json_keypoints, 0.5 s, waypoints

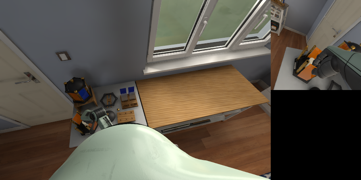R 454 285 920, 2 4 -100, 51 86 5, 0, tips 19 48 149, 32 65 151, 8 67 150, -13 52 67. Base. Camera 101 -13 1787, 56 -10 -82, -18 -98 0
{"arm": {"points": [451.5, 279.9, 1039.6, 449.3, 276.3, 919.3, 459.5, 293.5, 920.2], "thumb": [19.1, 47.8, 149.4], "index": [31.5, 64.7, 150.6], "middle": [8.4, 67.0, 149.9], "ring": [-13.4, 52.2, 67.1]}, "base": [0.0, 0.0, 0.000]}

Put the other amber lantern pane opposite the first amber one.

{"arm": {"points": [458.7, 289.1, 1039.0, 455.7, 285.6, 918.7, 466.4, 302.5, 919.6], "thumb": [21.2, 63.0, 144.5], "index": [29.9, 57.1, 148.3], "middle": [7.9, 59.9, 147.1]}}
